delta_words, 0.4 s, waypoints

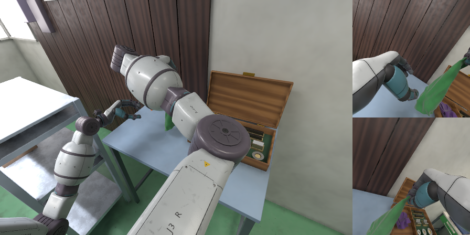R -58 337 730, 33 91 26, 71 -42 56, 0, tips 20 51 153, 30 63 155, 7 64 153. L -249 502 724, 89 40 22, 15 21 -97, 56, tips 21 -20 153, 30 -96 155, 5 -96 154. Base. Camera 1554, -5 61 79, 100 8 0

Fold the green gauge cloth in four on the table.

R right 3 down 3 away 12 tipaway 0t506535483i498475488m500490496 L left 5 down 13 near 12 tipnear 6 ccw 9 tipright 6 close 1t500500500i500499499 B500500500
